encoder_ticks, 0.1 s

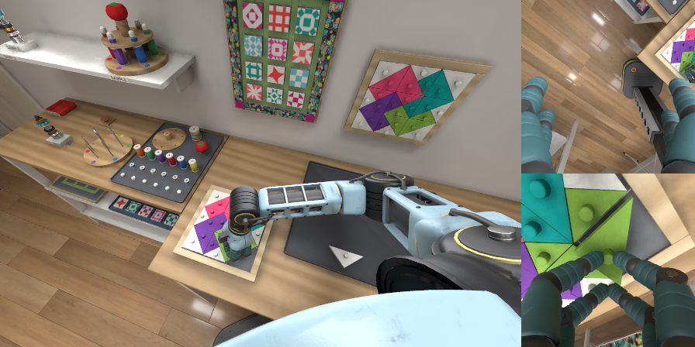R joints 43 33 -79 110 -126 76 65, 342 -27 59, -3 22 -97, -99 -14 0, 7, tips 19 -11 131, 19 12 131, -19 6 130, -19 -6 130. L joints 149 46 -131 64 -58 112 -80, 472 392 553, 0 0 -100, 0 -100 0, 112, tips 19 66 131, 19 -66 131, -19 -66 131, -19 66 131. Torso joints 811. Base. Head -21 52. Camera 124 -26 684, 57 -22 -79, -36 -93 0
2540,2423,1147,3299,611,2914,2790,7,19,-11,131,19,12,131,-19,6,130,-19,-6,130,3744,2566,558,2779,1384,3321,1141,112,19,66,131,19,-66,131,-19,-66,131,-19,66,131,811,0,0,2048,1808,2640

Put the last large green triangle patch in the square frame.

2537,2424,1145,3297,605,2907,2790,0,19,-7,129,19,4,128,-19,2,128,-19,-2,128,3744,2566,558,2779,1384,3321,1141,112,19,66,131,19,-66,131,-19,-66,131,-19,66,131,811,0,0,2048,1808,2640
